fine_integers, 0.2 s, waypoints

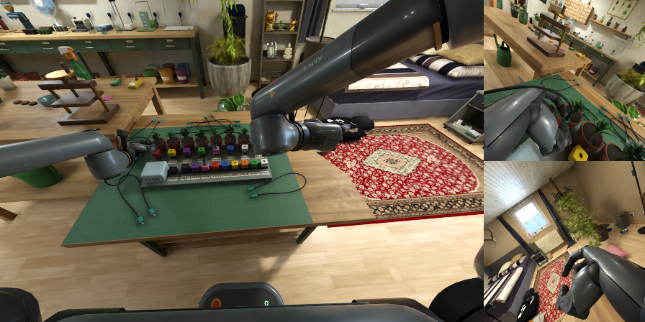R 502 -244 264, 83 -43 -35, -47 -88 -1, 5, tips 17 31 107, 25 62 109, 6 44 75, -13 40 66. L 623 342 88, 66 -54 -53, -53 -83 17, 0, tips 17 -35 107, 25 -58 109, 6 -45 63, -14 -43 56. Base. Head -1 47. Camera 130 -2 527, 68 -2 -74, -3 -100 0
50170,-24435,26391,23126,-5840,16071,549,1729,3107,10730,2533,6202,10856,560,4411,7493,-1312,4036,6639,62260,34158,8793,23626,-5773,12238,0,1707,-3535,10748,2490,-5768,10922,560,-4538,6330,-1356,-4280,5620,0,0,0,-259,8275

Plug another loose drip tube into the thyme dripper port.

50183,-24446,26384,23123,-5842,16073,542,1677,3064,10725,2531,6207,10853,560,4412,7504,-1318,4035,6649,62171,34170,8173,23620,-5771,12234,0,1934,-4179,10445,2491,-4976,10436,560,-4540,6321,-1340,-4239,5652,-2,0,4,-259,8275
